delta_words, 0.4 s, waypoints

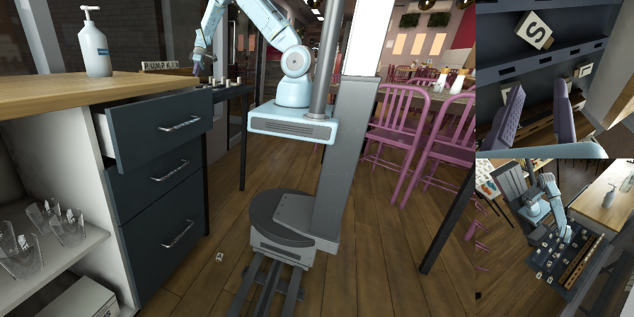R -219 88 1233, -21 86 -47, -6 -49 -87, 35. Base. Camera 982, 1 42 91, 100 -3 0

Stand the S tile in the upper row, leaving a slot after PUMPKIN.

R right 25 down 33 near 37 tipaway 25 ccw 25 B500500500
